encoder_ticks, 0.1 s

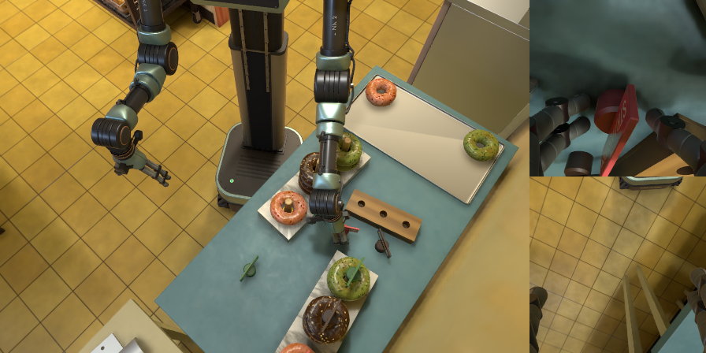R joints 16 -1 92 -1 -108 -90, 500 -229 184, 0 0 -100, 0 100 0, 126, tips 0 -75 146, 12 74 147, -12 74 147. L joints 23 8 49 -13 -75 10, 500 388 24, -6 33 -94, -99 -17 0, 51, tips 0 35 145, 12 -33 147, -12 -33 147. Torso joints 901. Base. Camera 912 251 1190, -42 -11 -90, -19 98 -3
2232,2032,3093,2032,820,1024,126,0,-75,146,12,74,147,-12,74,147,2307,2134,2609,1897,1196,2167,51,0,35,145,12,-33,147,-12,-33,147,901,0,0,2048

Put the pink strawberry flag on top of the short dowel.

2232,2032,3092,2032,820,1024,126,0,-75,146,12,74,147,-12,74,147,2310,2135,2606,1898,1198,2166,50,0,35,145,12,-33,147,-12,-33,147,901,0,0,2048
